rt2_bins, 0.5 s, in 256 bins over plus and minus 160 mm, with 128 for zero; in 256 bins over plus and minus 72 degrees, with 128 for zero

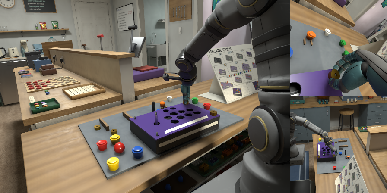R 500 -143 79, 0 1 -100, 66 -76 -1, 19, tips 13 24 103, 20 56 105, 5 55 105. Base. Camera -64 377 358, 83 -47 -31, -51 -86 -6

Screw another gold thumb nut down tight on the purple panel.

0 128 128 128 128 128 125 174 127 121 129 128 135 129 128 134 130 128 128 128
